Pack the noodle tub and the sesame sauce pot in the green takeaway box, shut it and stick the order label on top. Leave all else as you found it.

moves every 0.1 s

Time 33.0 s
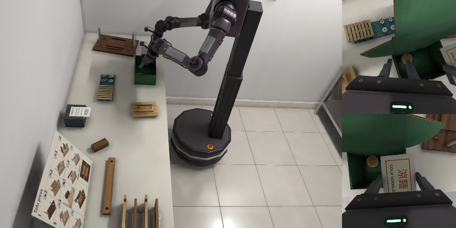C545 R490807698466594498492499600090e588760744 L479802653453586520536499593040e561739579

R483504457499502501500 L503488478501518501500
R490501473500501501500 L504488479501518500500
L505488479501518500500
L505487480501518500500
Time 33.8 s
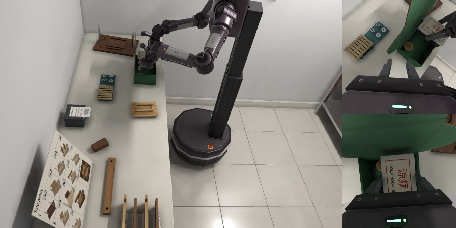C545 R486808689466594498494500600090e580758740 L482792633470584544580498560040e565721562

L498492485501517500500
R501499501 L495495490500518501500
L491498495500518501500
L486500499501518501500
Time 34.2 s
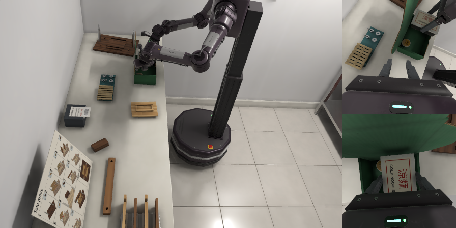C545 R486808689466594498494500600090e580758740 L479791629482583552594498535040e560719564

L483502503502518502500
L481504506502518502500
L482504506501516501500e463493528
L489501504500510501500e475490518
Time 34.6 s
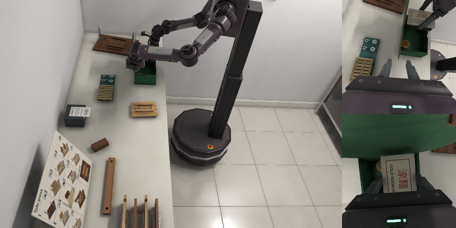C545 R486808689466594498494500600090e580758740 L470793630494582557599499511040e546719574

hold
hold
hold
hold
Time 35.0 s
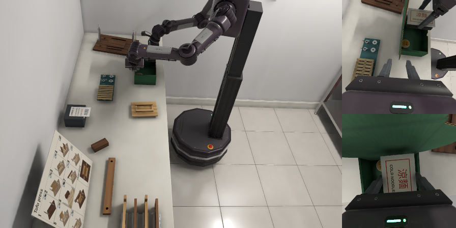C545 R486808688466594498494499600090e580758740 L470792630495582557600500510040e545718575

hold
hold
L501499503
hold
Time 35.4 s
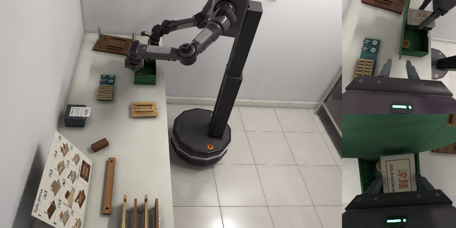C545 R486808689466594498494500600090e580758740 L469793631495582557600500510040e544718575

hold
hold
R498511501
R494525501
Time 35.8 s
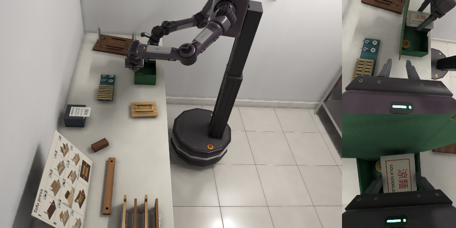C545 R485812688466594498494499600090e579757740 L470793631495582557600500510040e544718575

R495531501e492497496
R498532500
R500532500
R500530501
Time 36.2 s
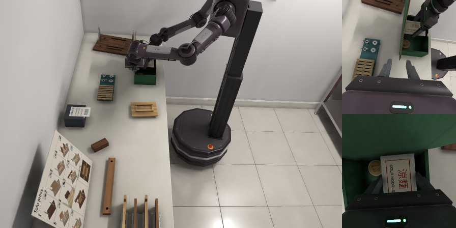C545 R483827688466594498494499600090e576756739 L470793631495582557600500510040e544718575

R500525500
R499518500
R498513500
R498510501500500500510
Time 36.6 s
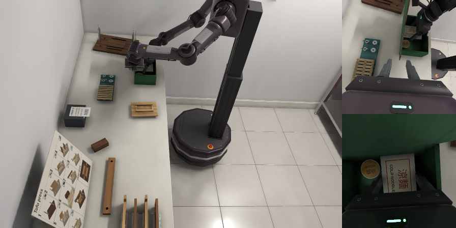C545 R482836688466594498494499600090e573755737 L470793631495582557600500510040e544718575

R499504501499500500508
hold
hold
R502498501
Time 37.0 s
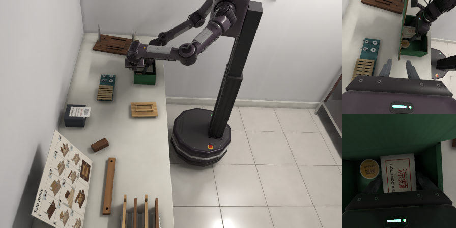C545 R481837688466594498494500600098e572754736 L470793631495582557600500510040e544718575

R502487501
R502474501
R505463501
R509457502e512505504
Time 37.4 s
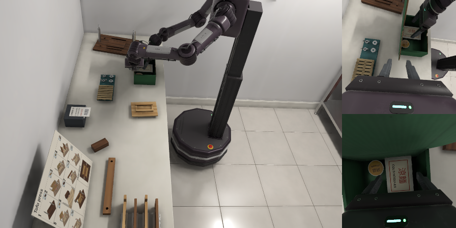C545 R483824688466594497494500600098e575756739 L470793631495582557600500510040e544718575

R510454502500499500500e513506501
R510457503
R506474503501499500500e499499503 L502499500
R502492501e488494507
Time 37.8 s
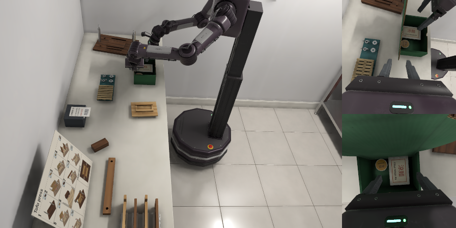C545 R486810689465594498492500600098e579757741 L470792630495582557600500510040e544718575

Re484492509
Re483491509
Re482490509
Re481489509
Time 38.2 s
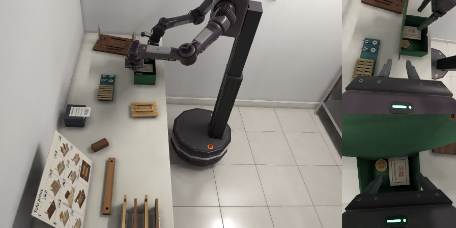C545 R485810689465594498492499600098e573754746 L470793631495582557600500510040e544718575

Re480487509
Re479485509
R501499501e478483509
Re478481509
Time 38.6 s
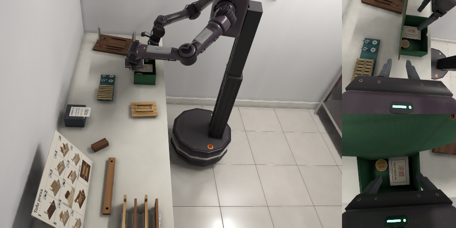C545 R486810689465594498492500600098e564748750 L470793630495582557600500510040e544718575

Re478479509
Re478478508
Re478477507
Re478476505
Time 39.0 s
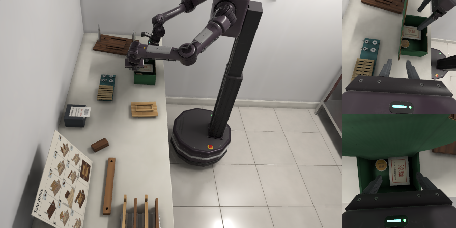C545 R486810689465594498492500600098e555738754 L470793630495582557600500510040e544718575

Re479474503
Re480473502
Re481473500
Re482472498
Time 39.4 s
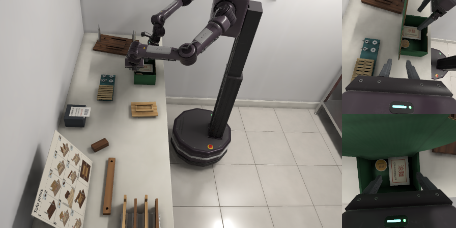C545 R485810689465594498492500600098e546727756 L470793630495582557600500510040e544718575

Re482471496
R502498501499499500460e484472495
R501491507499494500460e491476506
R500482514499488501460
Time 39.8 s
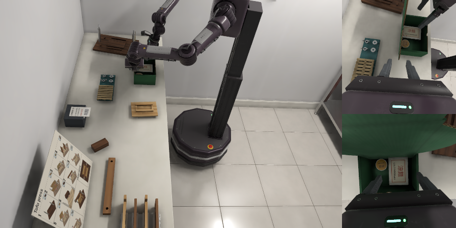C545 R485807691465594495486500599097e540715757 L470793630495582557600500510040e544718575

R499481519499484501500
R498484521499483501460
R497485521499482501464
R496485519499482501500
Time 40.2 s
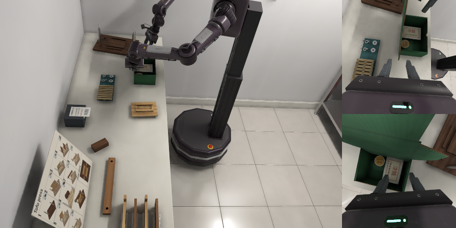C545 R483800700467593484460501592058e543707769 L470793631495582557600500510040e544718575

R497485519499482501500
R497486520499482501500
R497485521499482501500
R498485522499482501500
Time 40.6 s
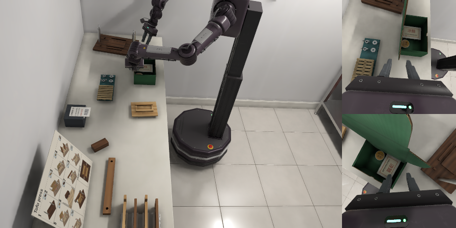C545 R481794708471592474436501577040e546701778 L470793630495582557600500510040e545718575

R498485521499482502500
R498486520499483502500
R498486521499483501500
R497486521499482501500
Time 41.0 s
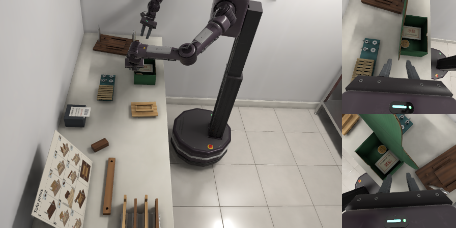C545 R479788717477591466417501556040e550696784 L470793631495582557600500510040e545718575

R495487518500482501500
R494490515500482501500
R491492510499482500500
R488496506499482500500
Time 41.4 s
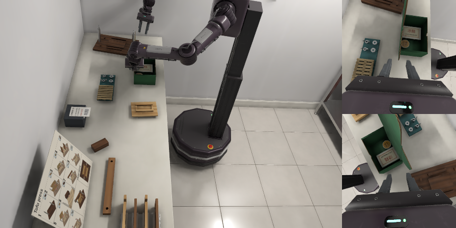C545 R475784723487591460405500531040e549692783 L470793631495582557600500510040e545718575

R484500501500482500500
R483503498500482500500
R481504495500482500500
R481504495500483501500
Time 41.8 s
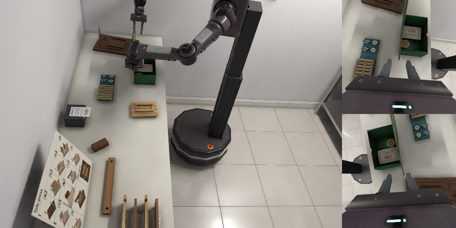C545 R466786721499590457400501503040e539691768 L470793631495582557600500510040e545718575

R488502496500490501500
hold
R503499501
hold
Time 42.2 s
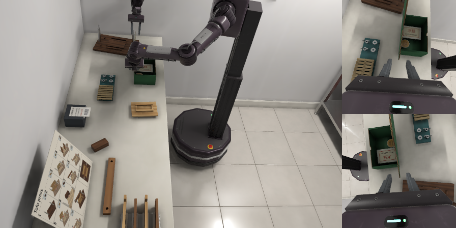C545 R464786720501590457400500498040e536692760 L470793630495582557600500510040e545718575

R503499502500500500500
R502500501
R501504497 L501503503
R501514493500499500500 L502511509500499500500e495501507
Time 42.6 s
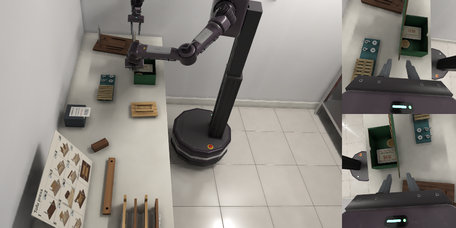C545 R464787720501590457400500497040e536693759 L470794631494582557600500510040e544719575

R501520491500499500486 L503518513500499500486e493502509
R501520491 L502518514
R502518492 L502516513
R503517492 L503515513
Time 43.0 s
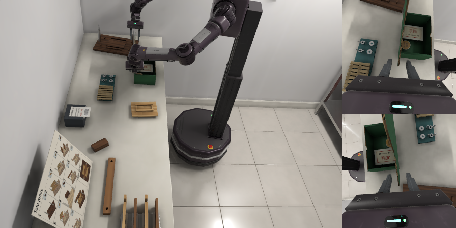C545 R463797715502590457400501496038e535699752 L470802637494582557599500510038e543721578

R503513493 L503512510
R504506497 L502505505
L501500501
hold
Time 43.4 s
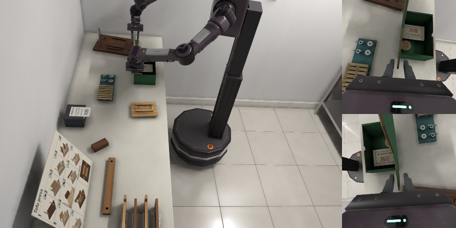C545 R464799714502591458400500497026e535702750 L470805639494582557599500511026e542722580

R503499501500500501474 L502498501500500500474
hold
hold
R502499501500500500500
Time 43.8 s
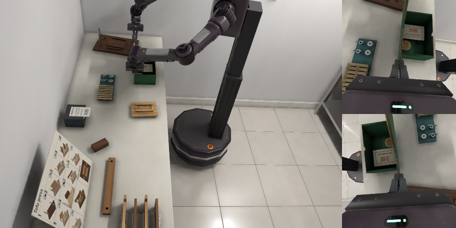C545 R464799714502591458400500496002e535702751 L470805639494582557599500511002e542722580

L502499501
R503499501
hold
hold
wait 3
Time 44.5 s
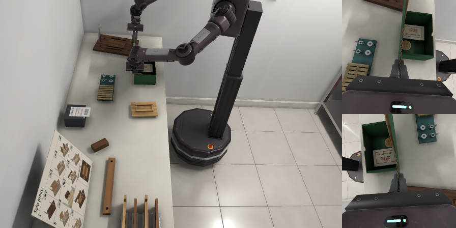C545 R464799714502591458400500496002e535702750 L470805639494582557599500511002e542722580

R505498501 L503499501
hold
hold
hold
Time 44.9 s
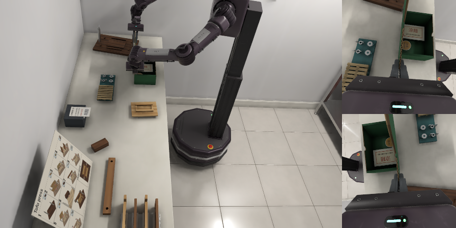C545 R464799714502591458400500496002e535701751 L470805639494582557599500511002e542722580

R506499501500508500500 L506499501500492500500
R509499500500516500500 L510499502500484500500
R511499500500518500500 L511499503500481500500
R510499499499518500500 L511499504500481500500
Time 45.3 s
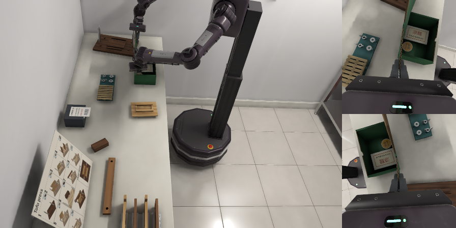C545 R467799714494591459401500515002e538701762 L473805639483582555595500530002e551724573

R508499499499519500500 L510499504500482500500
R507499498499519500500 L509499504500482500500
R507499498499518500500 L508499505500482500500
R507499497499518500500 L508499506500482500500
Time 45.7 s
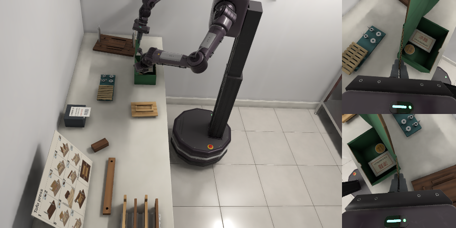C545 R470799713482591462410500543002e543703771 L476805641468582548583500555002e559725568

R507499497499518500500 L508499507500482500500
R507499496500518500500 L508499507500482500500
R507499496500518500500 L507499507500482500500
R507499496499518500500 L507499508500482500500
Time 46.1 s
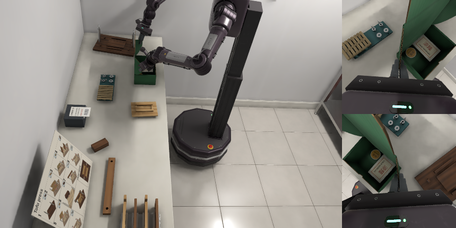C545 R472799711472591469425500567002e546706776 L479805644455582537564500577002e563727567

R506499495499518500500 L506499508500482500500
R506499494500518500500 L506500508500482500500
R506499494500518501500 L506500508500482500500
R506500494499518502500 L506500509500483501500
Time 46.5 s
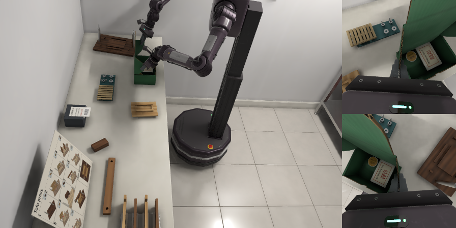C545 R474799709464591478448500585002e547708776 L481805647447582522539500592002e565732570

R506500494499517503500 L506500509500483502500
R506500494499517504500 L506501509501483503500
R507501494499517505500 L505502510501483505500
R508502494498517507500 L505503510501484506500
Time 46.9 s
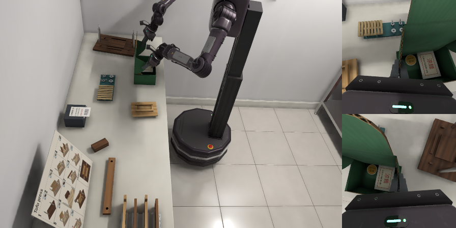C545 R477800706454588489473499596002e548712775 L483806651438578507512501599002e565737575

R508503494497515509500 L506504509501485508500
R509505495497513511500e504509500 L507505509502487510500
R510506496497510514500 L507507508502490512500
R511508497498507516500 L508509506501493514500
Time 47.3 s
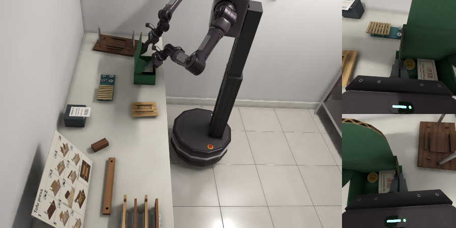C545 R480802704439579496494500600002e550717775 L485808654426567494491499600002e556738581

R512510499498503517500 L508510504500497516500
R512511500499500518500 L508511502499500517500
R511512501500497518500 L507511500497503517500
R510511503502495516524e488500481 L506510499496504516500
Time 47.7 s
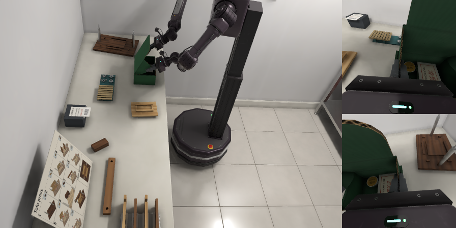C545 R485807704420560496496502600002e547715772 L488813654411545491490498599002e549742595

R506506502502496509500e496505488 L504506499498503510500e508512513
R503502501 L502501500
R502500500500500500500
hold
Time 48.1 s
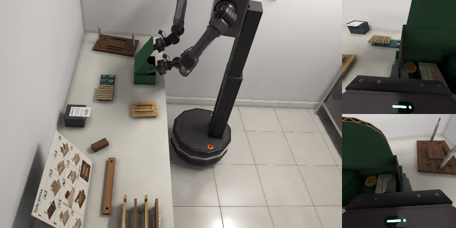C545 R486809705415553494493500600023e546716769 L489815654408538493492500600002e551745599

hold
R503498501
R517488502500500499500e508500513
R530478505499501498524e517501525
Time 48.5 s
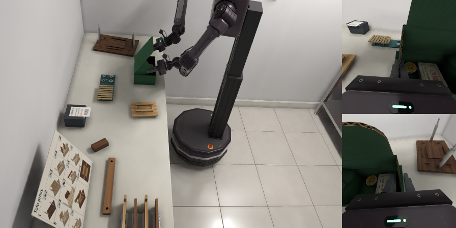C545 R489806705416554494493500600026e547716772 L489815654408538493492500600002e551745599

R526475510496503495500e527503534
R513476514494505493500e534502537
R502478518493507490500
R496480519492508488500
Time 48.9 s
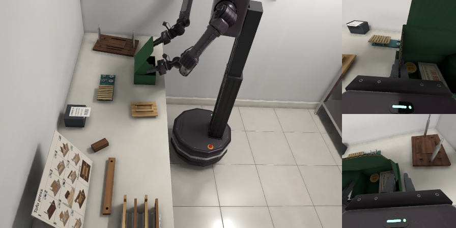C545 R495796711422563496501508600026e561716787 L489815654408538493492500600002e551745599

R493480519491509488500
R493480518491509488500
R492481514492509488500
R491482508492510489540
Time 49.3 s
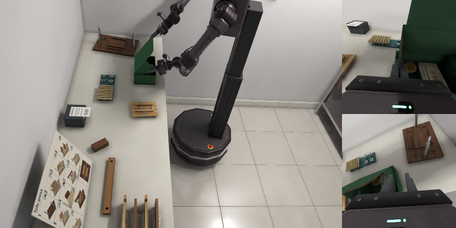C545 R492788719434575497517520597040e571720793 L489815654408538493492500600002e551745599

R490484500492512489540
R489485494492513490530
R488486488493513491500
R487487482493514492500
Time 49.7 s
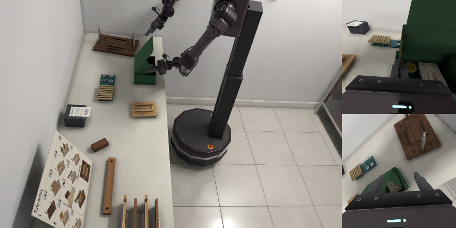C545 R486781717446584498539527588085e563724784 L489815654408538493492500600002e551745599

R486487477493515493500e465498466
R487488475493515493500e464487468
R487488475493515493500e465479470
R487488476493515493500e469476471
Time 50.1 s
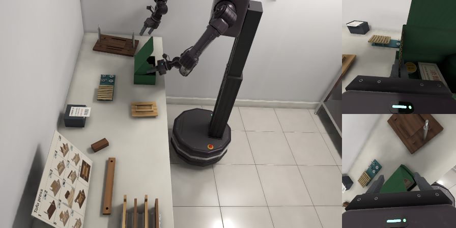C545 R480776706456590500561530573085e549720770 L489815654408538493492500600002e551745599

R488489477493515493500e473475472
R489491477493515493500e477475473
R491493477493515494500e481478472
R494494477494515494500e485482473
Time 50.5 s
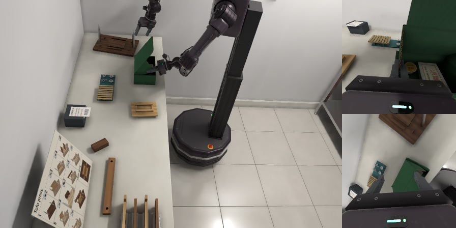C545 R475772696466594500579529553085e539709757 L489815654408538493493500600002e551745599

R498496478494516494500e488485474
R500498479494516495500e490486475
R502500480495516495500e492486476
R505502481496516495500e493487476
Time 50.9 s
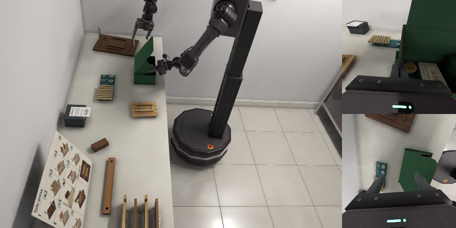C545 R474772686475597499592525529085e534703746 L489815654408538493493500600002e551745599

R507504481496516495500e494487476
R507504482496516495500e496489478
R505502489497510497500e498492487
Re499498494
